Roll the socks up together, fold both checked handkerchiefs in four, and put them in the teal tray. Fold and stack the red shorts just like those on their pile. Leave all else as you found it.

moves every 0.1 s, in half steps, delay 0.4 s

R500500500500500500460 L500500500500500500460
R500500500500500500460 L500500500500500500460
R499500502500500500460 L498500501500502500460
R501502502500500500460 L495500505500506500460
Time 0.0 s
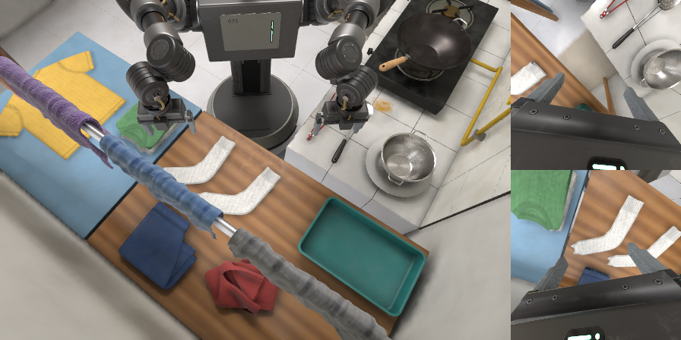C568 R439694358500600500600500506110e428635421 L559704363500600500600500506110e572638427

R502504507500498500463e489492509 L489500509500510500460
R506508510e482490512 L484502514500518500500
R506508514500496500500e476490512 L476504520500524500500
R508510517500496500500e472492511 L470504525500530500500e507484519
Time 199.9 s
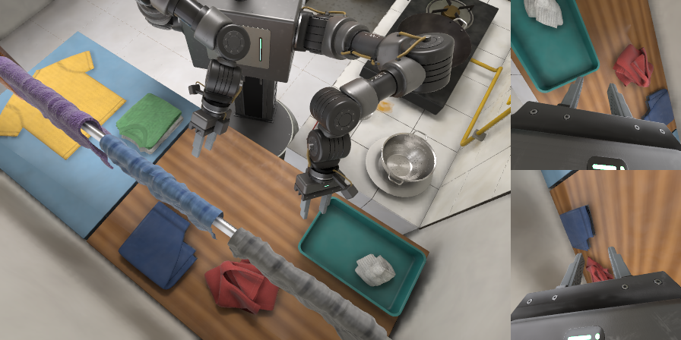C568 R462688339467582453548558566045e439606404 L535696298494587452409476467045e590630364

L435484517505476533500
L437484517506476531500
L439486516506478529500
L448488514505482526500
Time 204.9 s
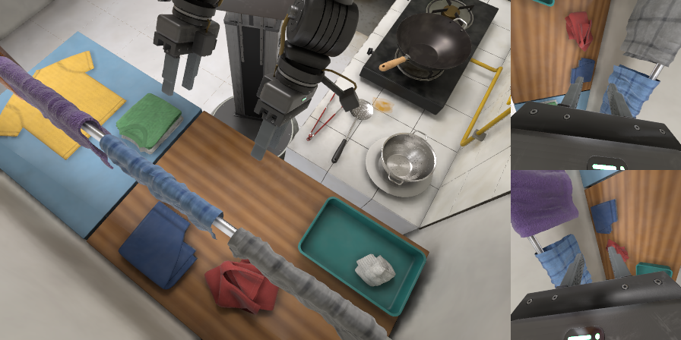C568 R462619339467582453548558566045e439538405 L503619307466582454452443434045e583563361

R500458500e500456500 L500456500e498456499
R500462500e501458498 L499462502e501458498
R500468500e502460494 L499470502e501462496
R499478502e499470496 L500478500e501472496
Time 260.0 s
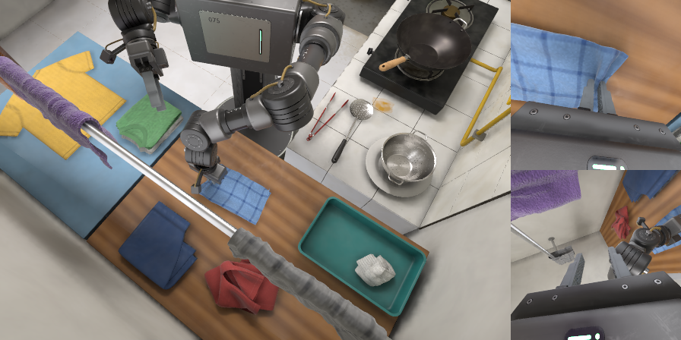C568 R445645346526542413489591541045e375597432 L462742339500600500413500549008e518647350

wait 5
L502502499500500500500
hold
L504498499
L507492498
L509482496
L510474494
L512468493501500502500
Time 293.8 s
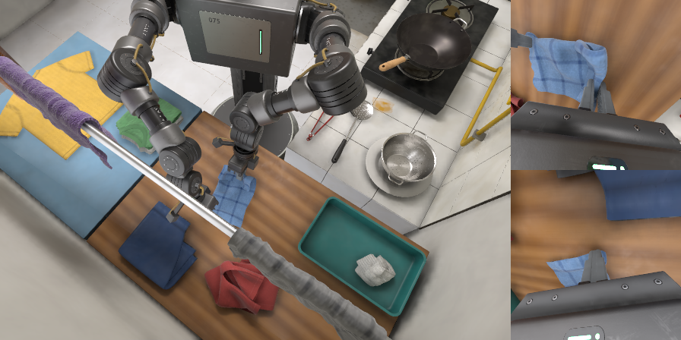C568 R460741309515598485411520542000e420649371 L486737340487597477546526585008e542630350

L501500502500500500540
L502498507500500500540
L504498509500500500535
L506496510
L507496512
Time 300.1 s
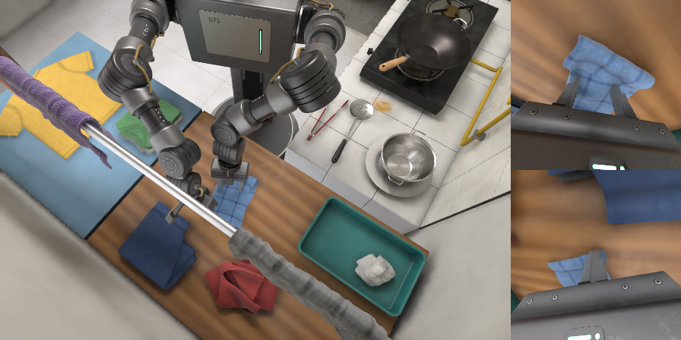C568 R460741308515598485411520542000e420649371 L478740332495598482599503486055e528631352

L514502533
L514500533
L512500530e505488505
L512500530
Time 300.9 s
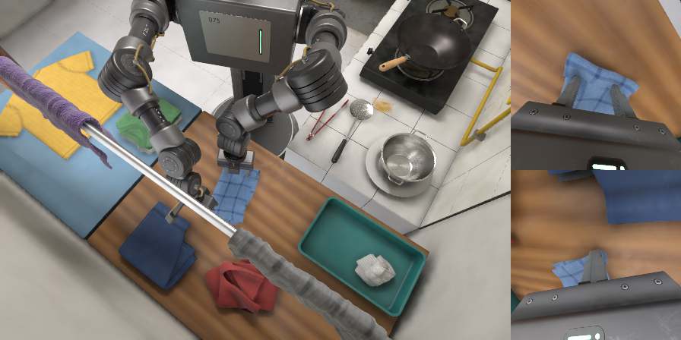C568 R460741308515598485411520542000e420649371 L484741346499600496599500487055e531629353

L512500532
L512500532
L514500531
L512500530
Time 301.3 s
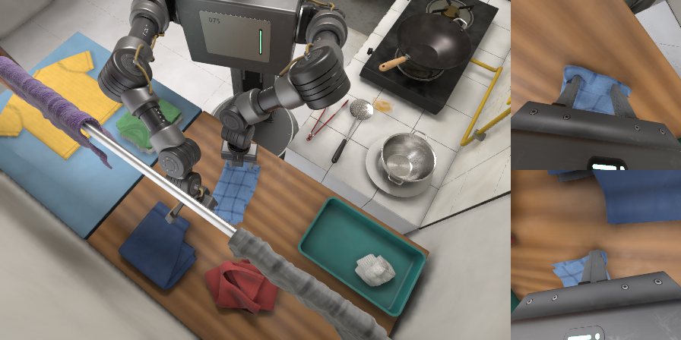C568 R460741308515598485411520542000e420649371 L486741352499600496599501487055e533628353

L513498529
L511492526
L509486521
L506476516
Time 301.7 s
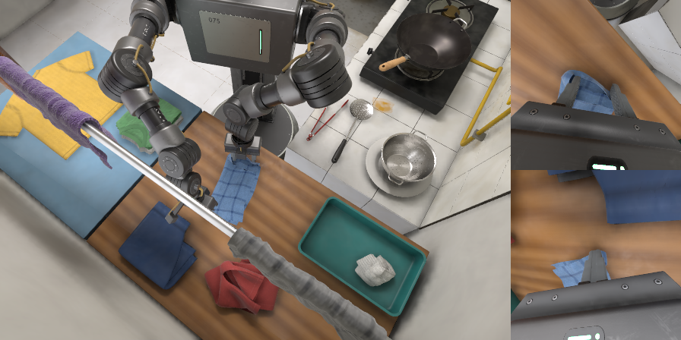C568 R460741308515598485411520542000e420649371 L489741359499600496599501487055e533627353

L503472511
L504470509
L504474507e506474514
L503482505
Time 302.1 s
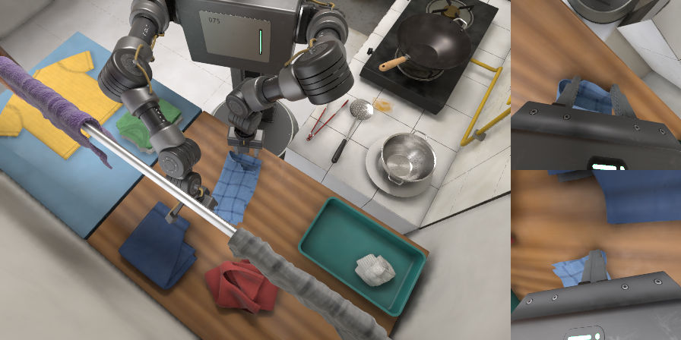C568 R460741308515598485411520542000e420649371 L491739363499600496599500487055e534626354

L499490502
hold
L500498500
hold
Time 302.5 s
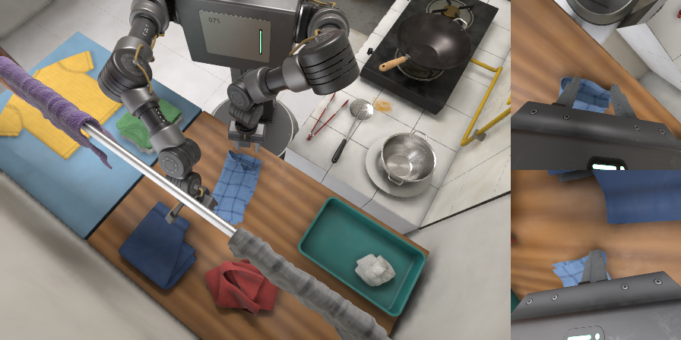C568 R460741308515598485411520542000e420649371 L492733365499600496599501487055e536620357

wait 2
L501500498502498501471
L501500498502494501500
L502500494500486500500
L500500492500478500500
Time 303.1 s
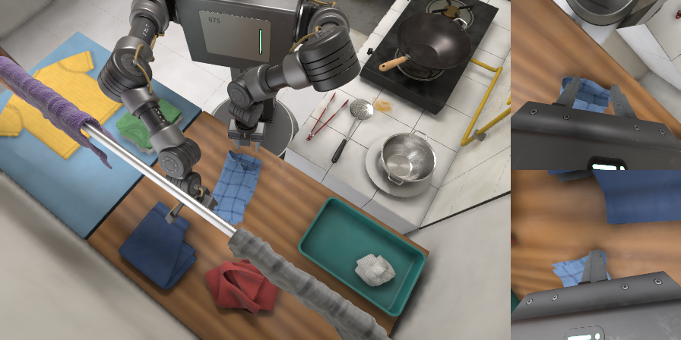C568 R460741308515598485411520542000e420649371 L492732365499600496599500487055e536620357

L501498488502468501500
L502498486502462501500
L502498486502458501500
L504500487502458501500
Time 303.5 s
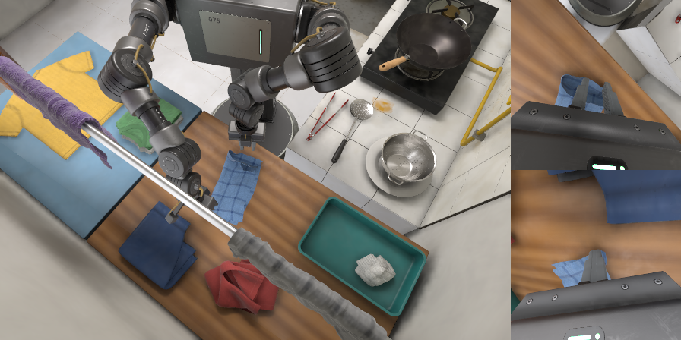C568 R460741308515598485411520542000e420649371 L492732364499600496600501495026e537620357

L502498486502458501500
L504498487500460500500e504500501
L502498486500458500500e504498501
L502500486502458501500e506502500
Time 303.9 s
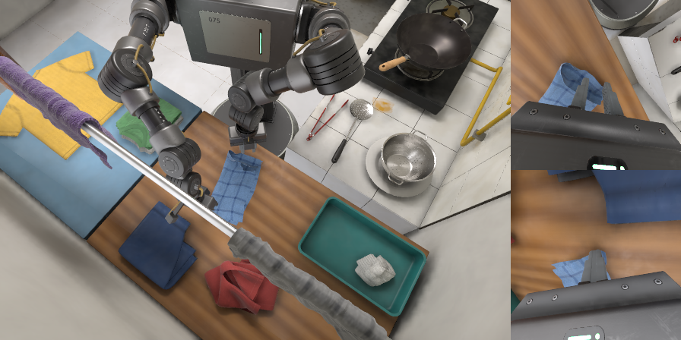C568 R459741308515598485411520542000e420649371 L492732361500600498598501522026e539621356

L502500484502458501500
L504500485502460501500
L504498485500460500500
L504498487500458500500
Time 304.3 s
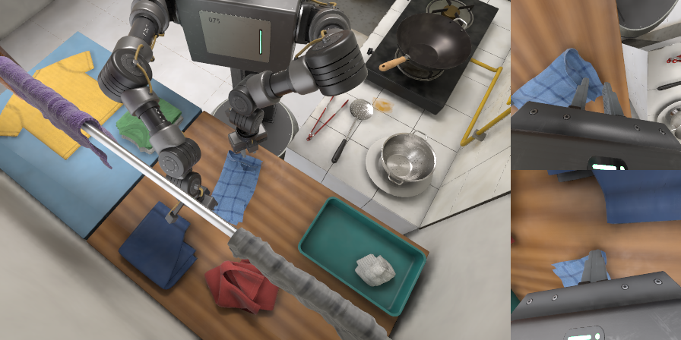C568 R459741309515598485411520542000e420649371 L493732359500600498589501546026e540621356

L502498486502458501500
L502498486502458501500
L502498484502458501500
L502500486500460500500
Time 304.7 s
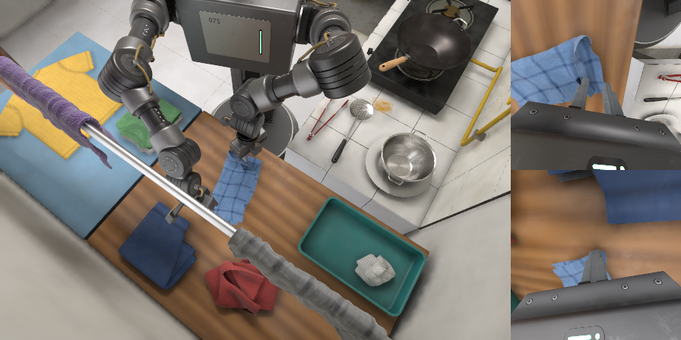C568 R460741308515598485411520542000e420649371 L494731356500600499571501571026e542622355

L501502488500464500500
L501508490500470500500e504504495
L500514492501480502500e500510494
L500522494500490500500
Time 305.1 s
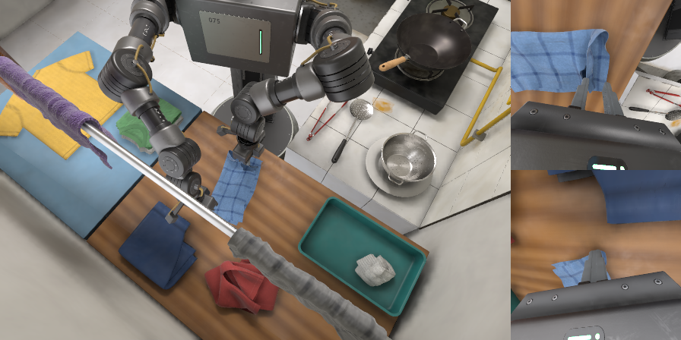C568 R460741308515598485411520542000e420649371 L494731353500600500548500588026e544624354

L499528496500496500500
L499528498
L499526498
L499520498
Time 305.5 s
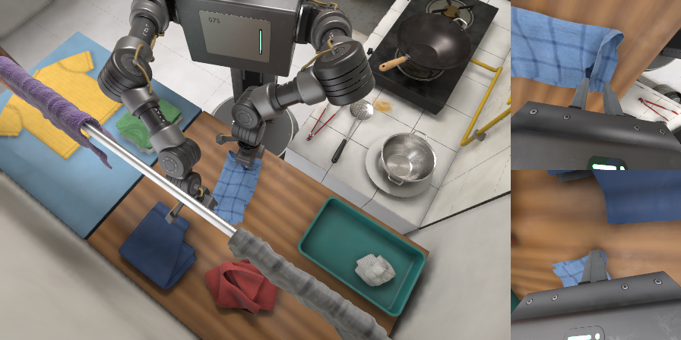C568 R460741308515598485411520542000e420649371 L494734351499600501534500594026e544626352

L499514498
hold
hold
L500502500
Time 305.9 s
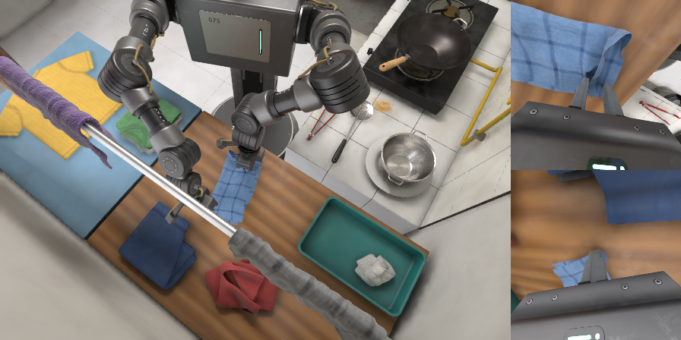C568 R460741308515598485411520542000e420649371 L494739351500600500533500594026e543630350

hold
hold
hold
hold
L500500500500500500474
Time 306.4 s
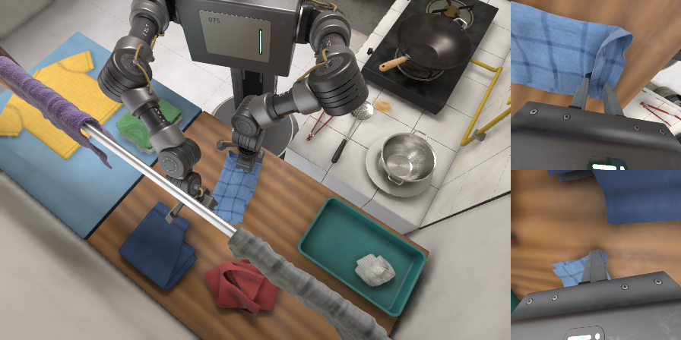C568 R460741308515598485411520542000e420649371 L494740351499600500533500594026e542631350

hold
hold
hold
hold
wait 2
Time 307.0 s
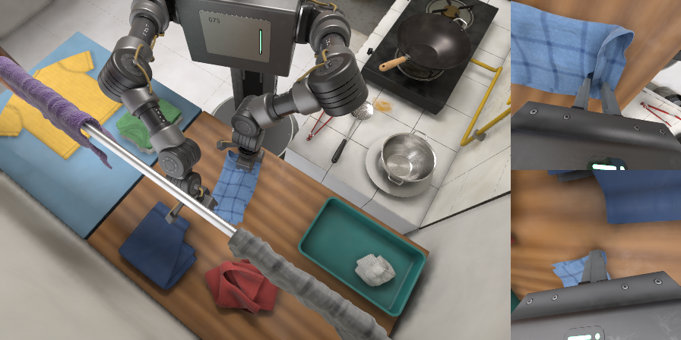C568 R460741308515598485411520542000e420649371 L494740351499600500533500594014e542631350

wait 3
L500498500498500501500
L501498502496500501500
L503496505489500503500
L506496510484500506500
L507494512477500508500
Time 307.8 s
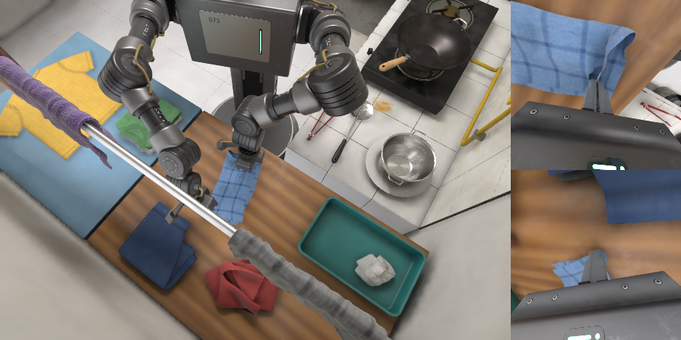C568 R460741308515598485411520542000e420649371 L494740351499600500533500594001e542631350

L508494515475500507500
L508494515475500507500
L508496515475500507500
L510500515477500508500
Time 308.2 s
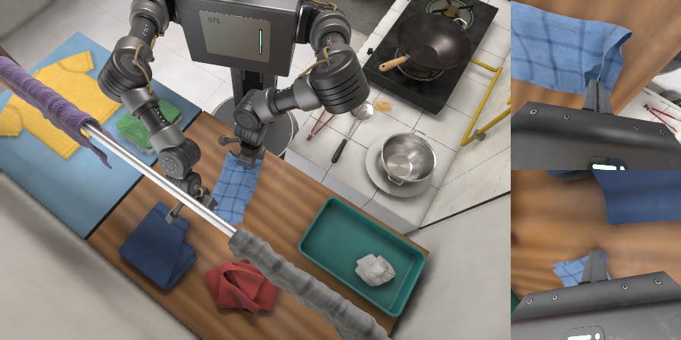C568 R460741308515598485411520542000e420649371 L495739352496599490533511594001e543629351

L510502515477500508500
L508504515479500509500e451496511
L509504513482500505500e446496514
L506502508486500504500
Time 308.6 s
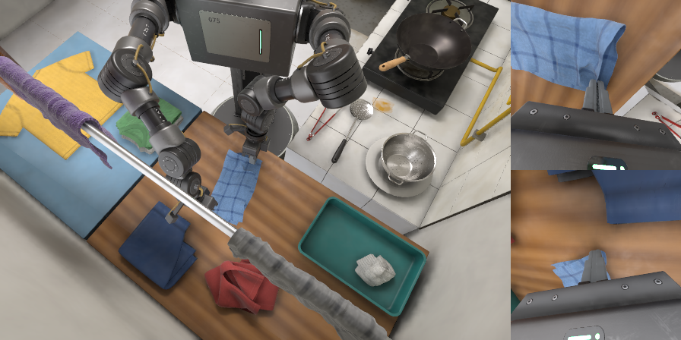C568 R460741308515598485411520542000e420649371 L497738355491596473532528590001e539627352

L503500505
L502500501496500501500
hold
L500500500
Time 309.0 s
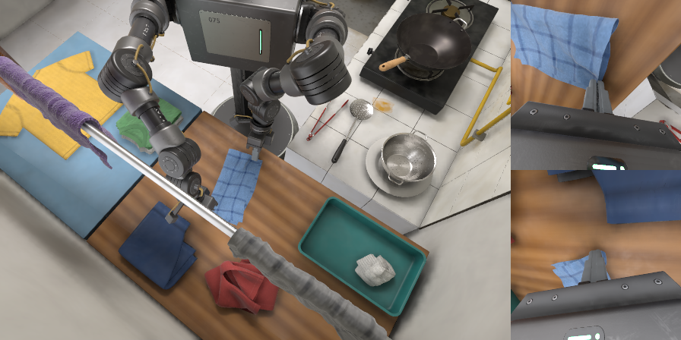C568 R459741309515598485411520542000e420649371 L498739358486591462530541586001e531626354

hold
hold
R500500500 L500500500500500500516
R498498499
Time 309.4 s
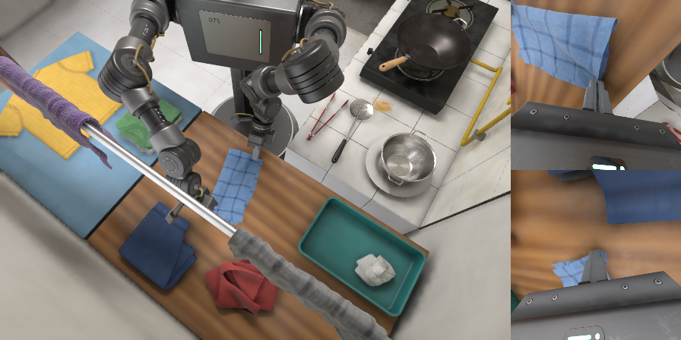C568 R459741308515598485411520542000e420649371 L498739358486591460530542585001e529626355

R498494499e494506498
R498488499e492502500 L500498500
R497478503e489492503 L501494502502500499500
R493468509 L502492507507500498500
R487456517 L505486512511500497500
